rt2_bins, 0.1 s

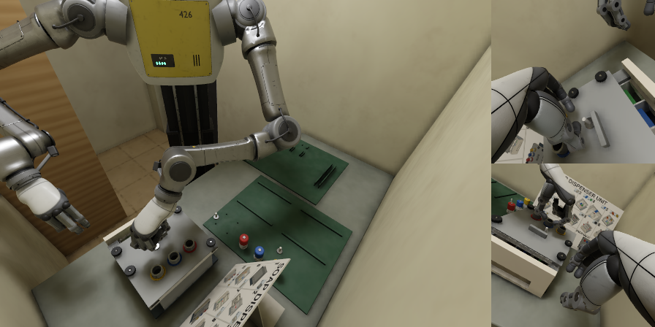R 494 -301 185, 5 22 -98, 78 60 17, 33, tips 15 26 134, 25 76 135, 6 75 135, -11 43 71. L 570 -100 163, 2 1 -100, -68 73 -1, 9, tips 17 -33 122, 18 -69 124, 7 -48 79, -11 -43 72. Base. Camera 924 49 752, -72 18 -67, 19 98 6

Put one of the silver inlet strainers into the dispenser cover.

0 128 128 128 128 128 128 173 128 128 128 128 128 128 128 128 128 128 128 128 128 128 128 128 129 127 233 128 128 128 128 128 128 128 128 128 128 128 128 128 128 128
